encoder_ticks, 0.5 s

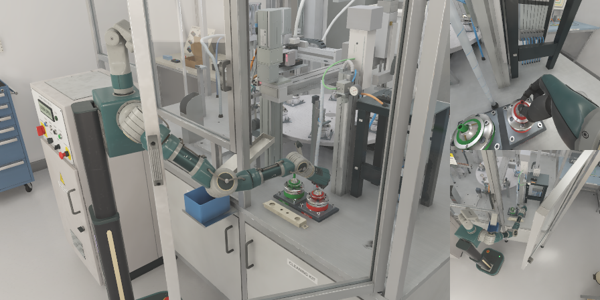R joints 43 24 -24 56 39 -44 38, 755 -230 142, 24 48 -85, 90 -43 1, 0, tips 16 37 123, 18 57 124, 6 45 62, -10 43 56, -22 41 51. Torso joints 805. Base. Camera -186 -1480 1034, 35 83 -43, 91 -41 -5
2533,2326,1772,2681,2492,1553,2485,0,16,37,123,18,57,124,6,45,62,-10,43,56,-22,41,51,805,0,0,2048

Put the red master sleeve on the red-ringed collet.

2537,2324,1773,2668,2492,1558,2483,0,18,51,118,19,42,118,6,45,62,-10,42,56,-21,40,52,805,0,0,2048
